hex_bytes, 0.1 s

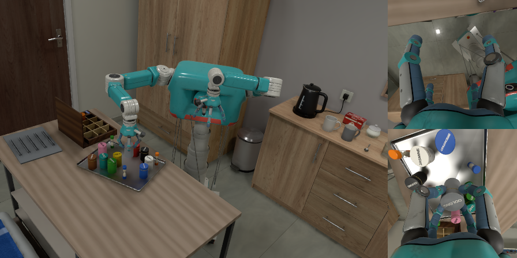R -208 921 1311, 1 100 0, -99 0 -13, 38, tips 0 -24 123, 24 0 123, 0 27 123, -27 0 123. L 166 763 1391, 0 100 0, -99 0 10, 126, tips 0 73 123, 73 0 123, 0 -73 123, -73 0 123. Base. Camera 1071, 6 51 86, 99 -12 0

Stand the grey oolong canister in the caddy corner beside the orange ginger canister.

7268777A57FF80281CD1D800800800800800800800800800800800800800800800800800800000800800800800800800800800800800800800800800800
